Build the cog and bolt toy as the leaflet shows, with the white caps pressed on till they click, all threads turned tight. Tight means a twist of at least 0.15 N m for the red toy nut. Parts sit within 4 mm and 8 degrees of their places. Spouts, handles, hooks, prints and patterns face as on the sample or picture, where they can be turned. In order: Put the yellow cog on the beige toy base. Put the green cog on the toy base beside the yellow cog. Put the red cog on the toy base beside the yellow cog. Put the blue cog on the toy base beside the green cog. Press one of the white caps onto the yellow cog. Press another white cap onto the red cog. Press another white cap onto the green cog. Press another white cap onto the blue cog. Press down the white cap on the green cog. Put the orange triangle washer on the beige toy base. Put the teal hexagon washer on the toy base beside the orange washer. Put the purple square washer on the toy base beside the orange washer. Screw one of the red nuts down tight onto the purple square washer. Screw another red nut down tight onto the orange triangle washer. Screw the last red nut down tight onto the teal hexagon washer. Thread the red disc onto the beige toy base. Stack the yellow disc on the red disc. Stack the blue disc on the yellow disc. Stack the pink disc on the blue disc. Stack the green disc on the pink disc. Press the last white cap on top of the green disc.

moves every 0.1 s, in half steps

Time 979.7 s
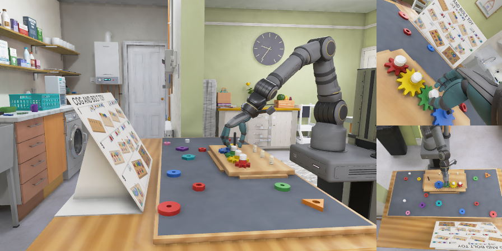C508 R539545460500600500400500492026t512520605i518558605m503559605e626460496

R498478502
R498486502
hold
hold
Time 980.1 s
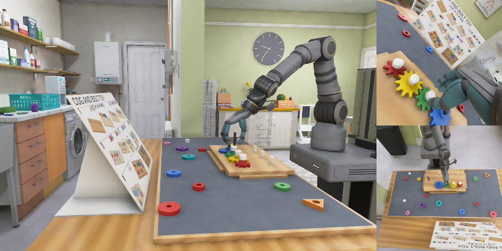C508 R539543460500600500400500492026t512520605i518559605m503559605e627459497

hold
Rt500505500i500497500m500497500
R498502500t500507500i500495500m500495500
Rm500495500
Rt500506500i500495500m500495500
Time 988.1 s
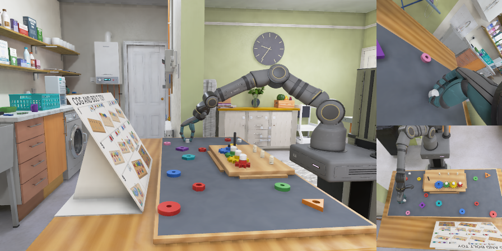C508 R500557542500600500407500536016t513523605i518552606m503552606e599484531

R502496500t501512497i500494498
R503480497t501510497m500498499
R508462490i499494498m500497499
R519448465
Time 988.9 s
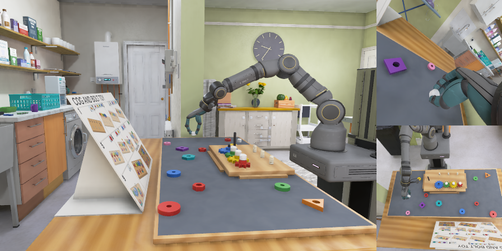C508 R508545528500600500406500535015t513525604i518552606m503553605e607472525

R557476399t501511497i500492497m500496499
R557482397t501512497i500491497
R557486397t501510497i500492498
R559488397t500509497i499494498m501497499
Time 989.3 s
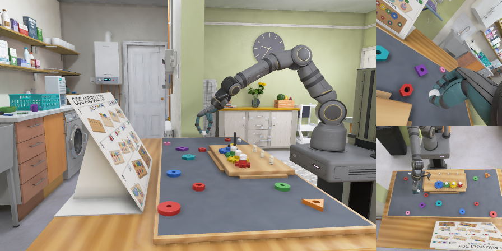C508 R518542509500600500407500536014t513525605i518552605m503552605e615464515

R559490399t500509498
R559494399
R557496399t501509498
R554500402
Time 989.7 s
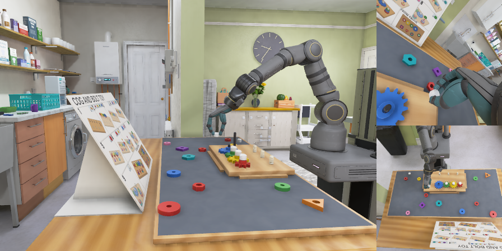C508 R529540490500600500407500536015t512525605i518551605m504552605e621461509

R550504411
R538508432
R525510455
R512508479
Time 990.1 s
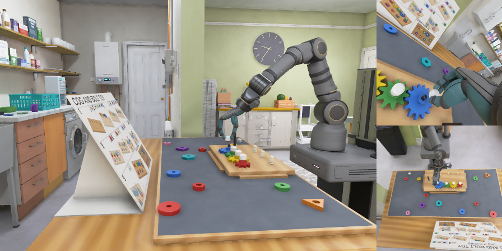C508 R537542477500600500407500536015t512525605i518551605m504552605e623460505

R504504491
R502502498
hold
hold
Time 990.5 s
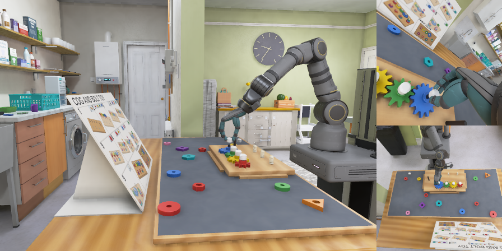C508 R538542475500600500407500536015t512525605i518551605m504552605e623460505

hold
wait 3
R498506500
R498514498t502510497i500495499
R498520498
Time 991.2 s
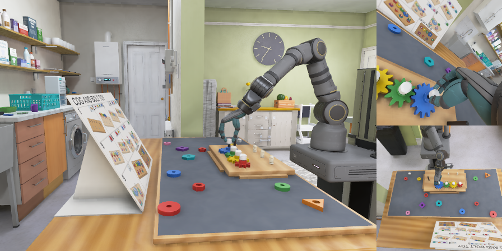C508 R537544475500600500407500536015t512525605i518552606m504552605e622460505

R498520500
R498514502
hold
hold
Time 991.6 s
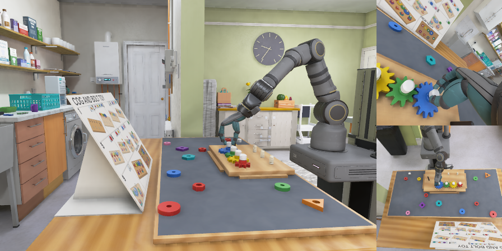C508 R537546475500600500407500536015t513525604i518552606m504553605e621461505

hold
R500502502t502513496i499491497m500496498
R500504502t502516495i499489496m500495498
R498506500
Rm500495498
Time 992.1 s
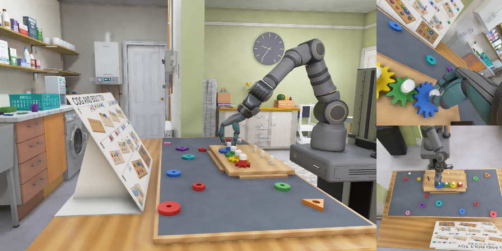C508 R537547475500600500406500535014t513526604i518551605m503552605e621461505

Rt502517494i499489496m500494498
Rt502519494i499488496
Rt502521492i499487495m500493497
Rt502522492i499486495
Rm501493497
R500504502
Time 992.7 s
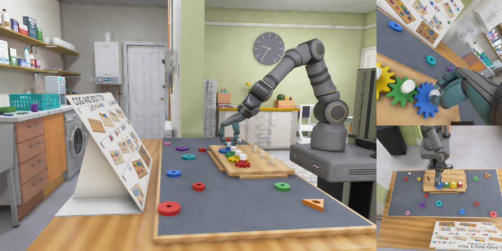C508 R537547475500600500406500535013t513526604i518550605m503552605e621461505

R500506502
R500508502
R498510502
hold
R498510502
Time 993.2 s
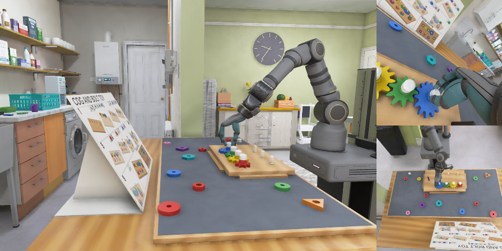C508 R537547475500600500406500535013t513526604i519550605m503552605e620461505

hold
hold
R500510502t504530487i498482492m500491497
R500512502t504531485i498481491m500490496
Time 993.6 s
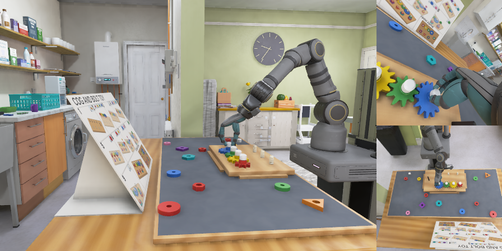C508 R537547475500600500406500535012t513527604i518550605m503551605e620461505

R500514502t504531485
R498516502
hold
R498516502
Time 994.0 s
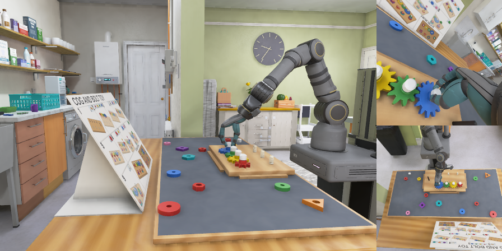C508 R537548475500600500406500535010t513527604i519549605m502551605e620461504

hold
hold
hold
R498506502t501516494i499490496m501495498
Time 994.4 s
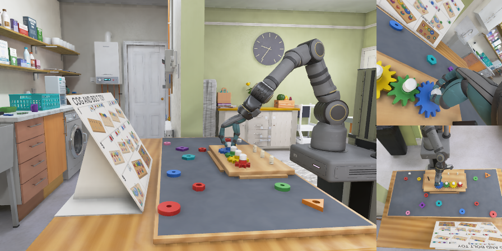C508 R537548475499600500406499535010t513528604i519549605m502551605e620461504

R498500502t500499500i500500501m500499500
R498498502i500501500m500501500
R498500502t500499500i500502500m500502500
Rt500499500i500502499m500503500
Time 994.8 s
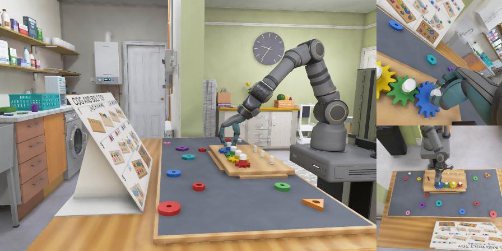C508 R537548475500600500407500535016t513524604i519552605m502554605e620461505

Rt500498500i500503500m500503500
Rt500495500i499507500m500506500
R500498502t500495500m501504500
R500488502t500497500
